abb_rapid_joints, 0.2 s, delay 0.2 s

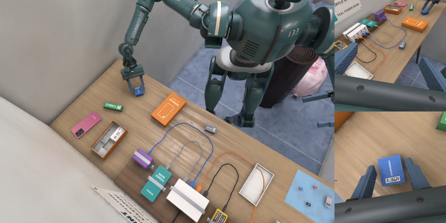R joints 73 127 -107 104 -45 41 -77, 214 -567 34, 52 23 -82, 40 -92 0, 52. L joints 35 33 -1 122 -79 88 -44, 398 126 287, 15 -92 -37, -94 -2 -34, 110. Torso joints 423. Base. Camera 740 -307 891, -43 -9 -90, -12 99 -4
T_ROB_R: MoveAbsJ [72.8,127.1,-107.0,104.0,-45.2,41.4,-77.1], vmax, fine, tool0;
T_ROB_R: g_MoveTo 52.1;
T_ROB_L: MoveAbsJ [34.9,33.2,-1.1,122.0,-79.4,87.9,-44.3], vmax, fine, tool0;
T_ROB_L: g_MoveTo 110.0;
Set_torso [423.0];
Set_base [0.0,0.0,0.0];

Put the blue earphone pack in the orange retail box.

T_ROB_R: g_MoveTo 42.3;
